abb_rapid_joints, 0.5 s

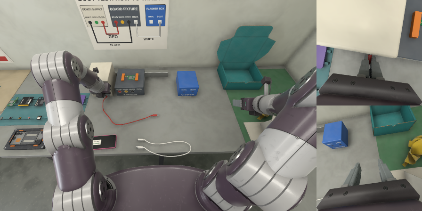R joints 47 0 35 112 82 27 60, 404 -406 167, 63 -1 -77, 0 -100 1, 50. L joints 10 55 -13 103 24 11 146, 588 268 51, 41 -1 -91, -2 -100 0, 9. Torso joints 652. Base. Head -3 54. Camera 12 -4 718, 58 -3 -81, -5 -100 0
T_ROB_R: MoveAbsJ [46.7,-0.3,34.5,112.1,82.1,27.4,59.6], vmax, fine, tool0;
T_ROB_R: g_MoveTo 50.2;
T_ROB_L: MoveAbsJ [10.4,55.3,-13.0,103.4,23.8,11.4,145.8], vmax, fine, tool0;
T_ROB_L: g_MoveTo 9.2;
Set_torso [652.1];
Set_base [0.0,0.0,0.0];
Set_head [-2.9,54.4];

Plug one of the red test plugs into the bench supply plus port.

T_ROB_L: MoveAbsJ [10.4,55.3,-12.8,103.4,25.2,11.0,144.4], vmax, fine, tool0;
T_ROB_L: g_MoveTo 0.1;
Set_base [0.1,0.1,0.0];
Set_head [-2.7,54.4];
